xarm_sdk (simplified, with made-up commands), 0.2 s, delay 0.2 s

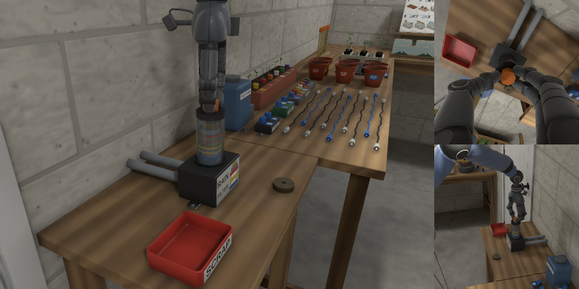R 697 54 209, 0 1 -100, 65 -76 0, 22, tips 0 -23 176, 15 21 178, -15 22 177. Camera 272 492 398, 61 -67 -42, -73 -68 2
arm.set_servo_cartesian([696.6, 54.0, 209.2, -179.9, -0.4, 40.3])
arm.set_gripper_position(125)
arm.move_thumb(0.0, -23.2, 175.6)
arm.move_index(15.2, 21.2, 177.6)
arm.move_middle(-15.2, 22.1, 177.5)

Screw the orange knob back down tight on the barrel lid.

arm.set_servo_cartesian([697.8, 55.5, 210.3, -179.8, -0.5, -6.8])
arm.set_gripper_position(41)
arm.move_thumb(0.0, -15.7, 173.0)
arm.move_index(15.2, 15.7, 175.7)
arm.move_middle(-15.2, 16.7, 175.9)
